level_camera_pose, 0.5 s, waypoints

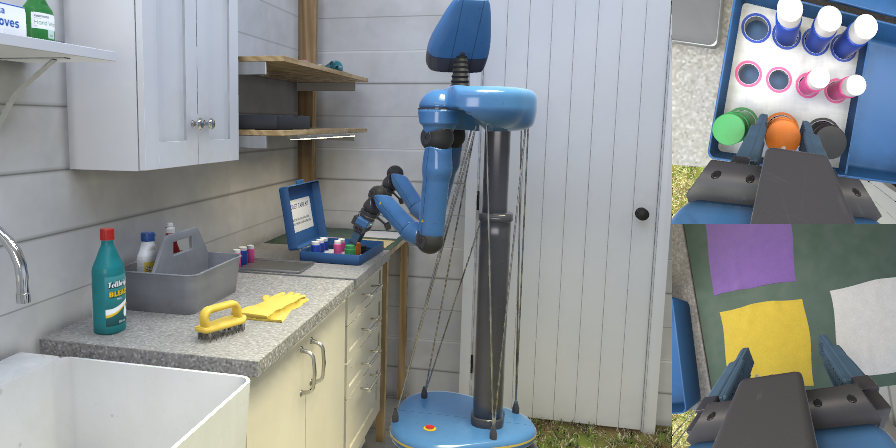R 174 426 3301, -42 90 11, 26 0 96, 94. L 73 477 2824, -41 90 13, 31 0 95, 46. Base. Camera 538, 0 14 99, 100 -1 0
R543606999458590511526500596094 L518619956459590513531500595046 B500500500

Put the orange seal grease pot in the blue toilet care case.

L518622956459590513531500595040
